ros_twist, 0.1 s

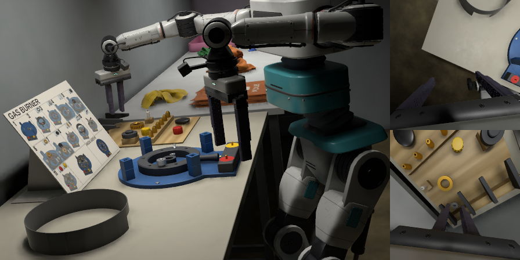R 540 -609 83, 4 -16 -99, 96 27 -1, 32. L 449 409 177, 0 0 -100, 5 -100 0, 128. Base. Camera 867 1586 587, -26 -92 -28, -94 31 -14

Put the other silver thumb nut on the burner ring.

right_twist: {linear: {x: 0.001, y: -0.019, z: -0.013}, angular: {x: -0.01, y: 0.00, z: 0.11}}
right_gripper: {position: 0.032}
left_twist: {linear: {x: 0.000, y: 0.000, z: 0.000}, angular: {x: 0.00, y: 0.00, z: 0.00}}
left_gripper: {position: 0.128}
cmd_vel: {linear: {x: 0.000, y: 0.000}, angular: {z: 0.00}}
